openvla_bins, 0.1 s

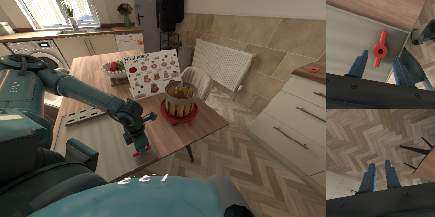R 430 86 246, 0 73 69, -90 -30 31, 20. L -98 166 470, 0 73 68, 51 59 -63, 50. Base. Head 26 43. Camera 508, 0 -73 -68

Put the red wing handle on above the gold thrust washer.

128 128 128 128 128 128 46 128 130 130 128 128 128 116 128 128 128 128 128
